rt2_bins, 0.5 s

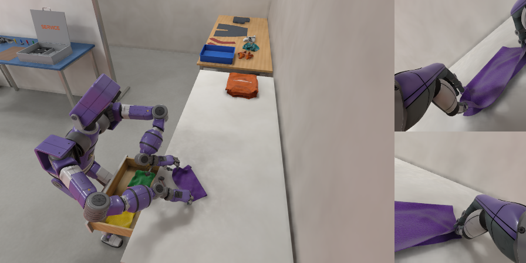R 649 -41 824, 23 33 -92, 95 14 29, 0, tips 15 43 124, 22 49 125, 7 49 126, -13 47 122. L 508 114 861, 27 33 -90, -82 -42 -40, 24, tips 14 -28 124, 21 -66 126, 4 -66 125, -13 -67 122. Base. Camera 869 -733 1956, -19 73 -66, 96 27 2

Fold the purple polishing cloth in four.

0 128 128 128 128 128 128 255 128 128 128 128 128 128 128 128 128 128 128 128 127 127 136 128 128 128 192 128 128 128 128 128 128 128 128 128 128 128 128 128 128 128
